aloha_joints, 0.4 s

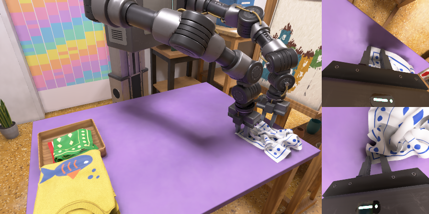R joints 83 0 -124 66 -44 8 -95, 576 -7 815, 5 22 -97, 97 -23 0, 26. L joints 80 -1 -122 41 -61 16 48, 633 123 814, 0 0 -100, 100 -4 0, 26. Torso joints 791. Base. Camera 751 -720 1335, -56 65 -52, 76 65 0
[1.400, -0.025, -2.130, 0.721, -1.057, 0.280, 0.830, 0.24, 1.456, -0.004, -2.156, 1.152, -0.760, 0.145, -1.656, 0.24, 0.791, 0.000, 0.000, 0.000]

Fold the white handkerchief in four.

[1.393, -0.035, -2.139, 0.696, -1.052, 0.291, 0.822, 0.21, 1.451, -0.008, -2.159, 1.138, -0.757, 0.149, -1.661, 0.20, 0.790, 0.000, 0.000, 0.000]
